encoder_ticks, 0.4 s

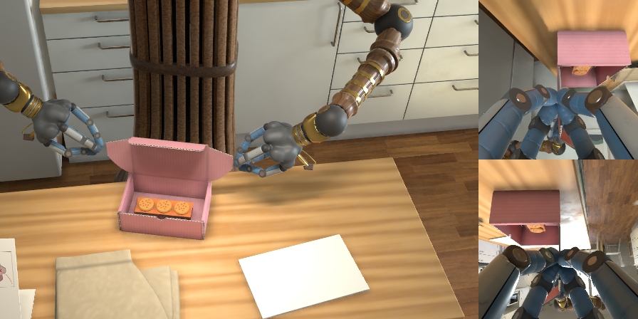R joints 84 66 -112 118 103 -54 -108, 506 -182 1024, 3 77 -64, -67 49 55, 5, tips 0 -11 179, 8 2 179, -3 14 182, -11 0 180. L joints 85 63 -107 111 107 -64 -119, 520 230 1018, -2 -77 -64, 73 43 -54, 3, tips 0 10 179, 12 -2 180, 0 -13 179, -12 -2 180. Torso joints 489. Base. Camera 1837 225 2365, -70 0 -71, -5 100 5
2999,2800,778,3391,3216,1435,819,5,0,-11,179,8,2,179,-3,14,182,-11,0,180,3010,2770,832,3308,3263,1316,691,3,0,10,179,12,-2,180,0,-13,179,-12,-2,180,489,0,0,2048

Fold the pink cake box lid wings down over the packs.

3005,2796,768,3398,3203,1441,816,0,0,-8,177,4,1,176,-2,5,177,-5,1,176,3011,2770,831,3309,3262,1317,692,0,0,7,177,6,-4,177,-1,-8,177,-7,-4,177,489,0,0,2048
